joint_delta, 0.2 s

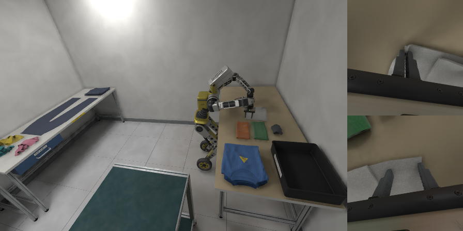R joints 108 15 -119 95 -73 66 -10, 433 -37 816, 0 0 -100, -99 14 0, 52. L joints 111 38 -122 100 -76 69 140, 455 179 826, 0 0 -100, 100 -9 0, 4. Torso joints 299. Base. Camera 147 -1687 1913, -29 79 -54, 96 26 -13

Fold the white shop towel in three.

R498500498500499498500499 L500500500499500500500502 B500500500
